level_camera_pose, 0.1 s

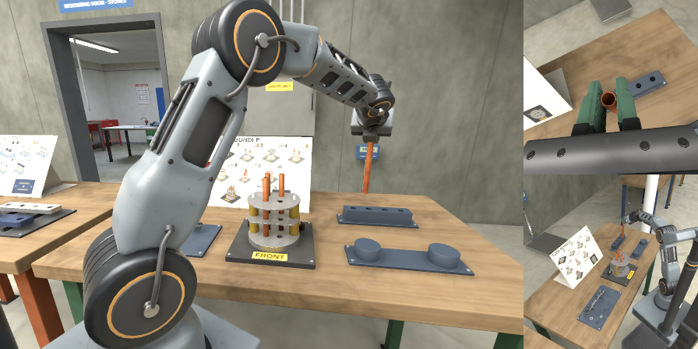R 313 88 681, 39 54 75, 89 0 -46, 15. Base. Camera 392, 0 28 96, 100 1 0
R578522420539554575589500454015 B500500500

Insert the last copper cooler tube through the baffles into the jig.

R565519416532554578592500462000
